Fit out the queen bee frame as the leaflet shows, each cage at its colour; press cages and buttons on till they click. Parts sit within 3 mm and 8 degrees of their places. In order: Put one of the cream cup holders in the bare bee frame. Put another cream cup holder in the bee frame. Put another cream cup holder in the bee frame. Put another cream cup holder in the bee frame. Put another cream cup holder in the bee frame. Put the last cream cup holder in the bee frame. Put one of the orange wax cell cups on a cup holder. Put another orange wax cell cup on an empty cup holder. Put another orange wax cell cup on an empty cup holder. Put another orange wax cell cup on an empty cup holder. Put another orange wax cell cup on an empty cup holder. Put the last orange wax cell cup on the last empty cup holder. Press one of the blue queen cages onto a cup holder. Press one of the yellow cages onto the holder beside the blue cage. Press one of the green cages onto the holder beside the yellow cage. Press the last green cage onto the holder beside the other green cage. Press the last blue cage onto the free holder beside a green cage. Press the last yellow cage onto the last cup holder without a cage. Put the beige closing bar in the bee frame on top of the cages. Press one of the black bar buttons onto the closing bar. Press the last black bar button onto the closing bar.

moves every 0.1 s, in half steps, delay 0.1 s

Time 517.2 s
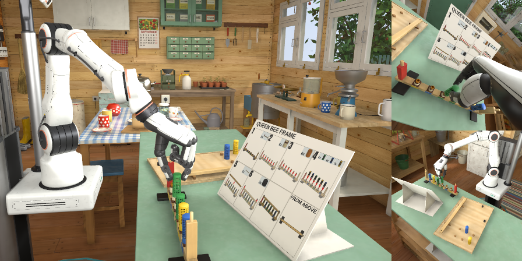C514 R488585471500600499600500509008t522546676i523587678m510564589r485561579l469560572e383487531

R497520502
R498518504
R498516504
R497514502
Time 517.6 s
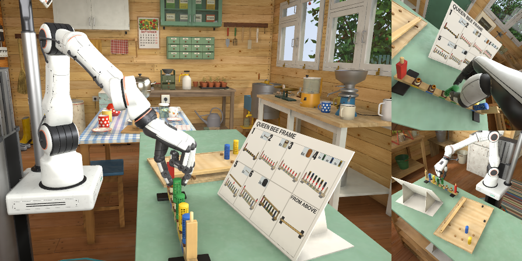C514 R488589471502600499600498508008t522546676i523587678m510564589r485561579l469560572e384487530

R497508502
hold
R498500501
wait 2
R497506502
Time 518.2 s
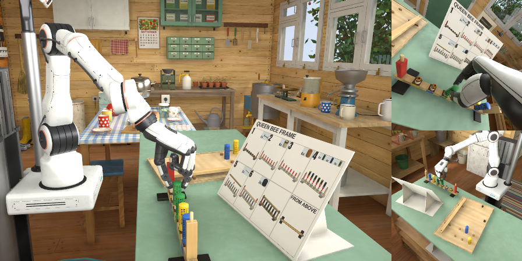C514 R488590471502600499600498508008t522546676i523587678m510564589r485561579l469560572e384487530

R497516502
R498518501
R498514501t502515496i501483494
R497510502
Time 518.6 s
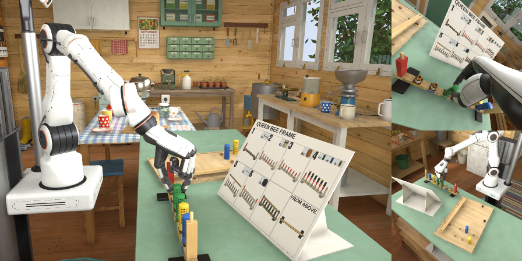C514 R488593471502600499600498508008t522546676i523587678m510564589r485561579l469560572e385488529

R497508502
hold
hold
R496502500
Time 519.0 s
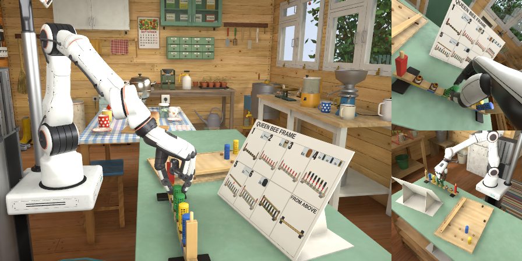C514 R489594471502600499600498508008t522546676i522587678m510564589r485561579l469560572e385488529

R496496500
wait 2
Rt501511497i502487496
Rt501504499i501496499
Rt500499500i500501500
Ri500501500
R498498501t500498500i500501500
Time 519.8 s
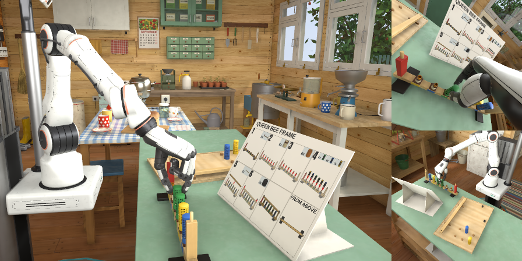C514 R488594471502600499600498508010t523545676i522590678m510564589r485561579l469560572e385488529

R498496501t500497500i500501500
R498486504t500494500i500505499m500499502r500499502l500499502
R499474510t499494500i499507499m500500503r500500505l500500504
R508470528t499495500i499505500m499499507r500498505l500498505
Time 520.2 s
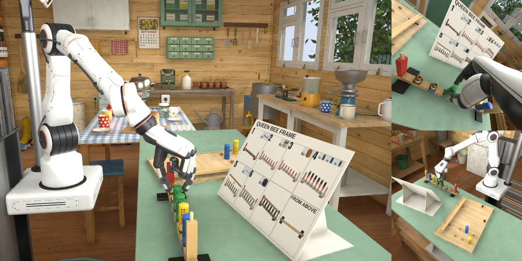C514 R488591471502600499600498508018t522540676i522594677m510564591r485560582l468559574e384487530

R515472547m499499508r500497509l502497508
R523478571500502500500m500496508
R528482586m500498506r500501505l501499505
R530486597500502500500m500499505r500500503
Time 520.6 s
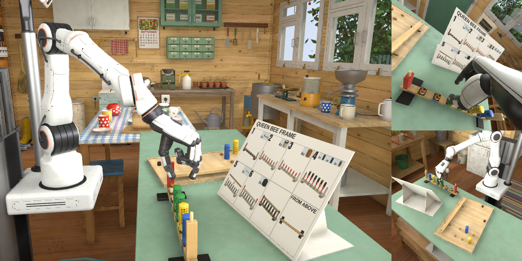C514 R494586486501600499600499507020t522537676i521597678m509560600r485558591l470556582e380486536

R530488597500502500500r500500503l500500502
R532490600500502500500m500501503
R532492600502502499500r500499501
R533494602502502499500m500501502
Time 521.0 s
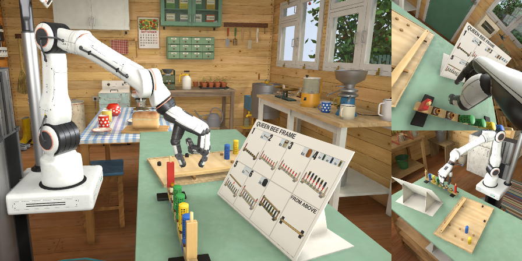C514 R501584507501600498600500505020t522537676i521597678m509561603r486557594l469556584e376486539

R533494602501502497500m500501502
R533496602501502497500
R532498600502502499500
R533500602502502499500
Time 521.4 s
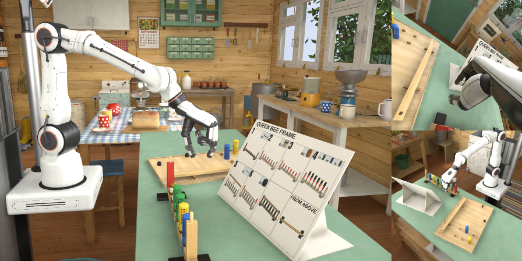C514 R508583528501600498600500503021t522537676i521597678m509562605r486557594l469556584e377486540

R533500602503504498500
R531502603
R532502600502502499500
R532502600
